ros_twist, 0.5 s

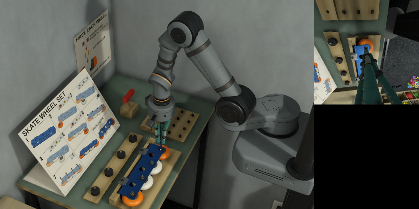R 454 67 103, -1 0 -100, -75 -67 1, 7. Base. Camera -27 1135 1304, 32 -68 -66, -90 -43 1

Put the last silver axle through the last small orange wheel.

twist: {linear: {x: 0.000, y: -0.001, z: -0.020}, angular: {x: 0.00, y: 0.00, z: 0.00}}
gripper: {position: 0.000}
cmd_vel: {linear: {x: 0.000, y: 0.000}, angular: {z: 0.000}}
